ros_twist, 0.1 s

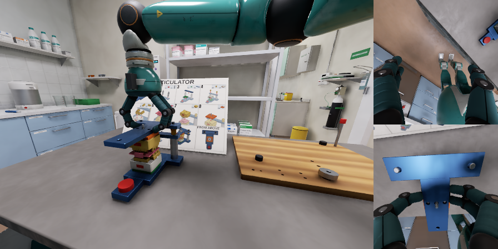R 515 -70 113, -1 -2 -100, -64 -77 2, 45, tips 0 -31 130, 12 31 131, -12 31 131. L 398 227 232, 0 0 -100, 0 -100 0, 126, tips 0 75 145, 12 -74 147, -12 -74 147. Base. Head -24 14. Camera 193 -38 208, 88 -39 -25, -41 -91 0

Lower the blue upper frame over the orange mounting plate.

right_twist: {linear: {x: -0.001, y: -0.001, z: 0.022}, angular: {x: 0.00, y: 0.00, z: 0.00}}
right_gripper: {position: 0.050}
right_thumb: {thumb_x: 0.000, thumb_y: -0.018, thumb_z: 0.014}
right_index: {index_x: 0.000, index_y: 0.016, index_z: 0.013}
right_middle: {middle_x: 0.000, middle_y: 0.016, middle_z: 0.013}
left_twist: {linear: {x: 0.000, y: 0.000, z: 0.000}, angular: {x: 0.00, y: 0.00, z: 0.00}}
left_gripper: {position: 0.126}
left_thumb: {thumb_x: 0.000, thumb_y: 0.000, thumb_z: 0.000}
left_index: {index_x: 0.000, index_y: 0.000, index_z: 0.000}
left_middle: {middle_x: 0.000, middle_y: 0.000, middle_z: 0.000}
cmd_vel: {linear: {x: 0.000, y: 0.000}, angular: {z: 0.00}}
head: {pan: 0.00, tilt: 0.00}
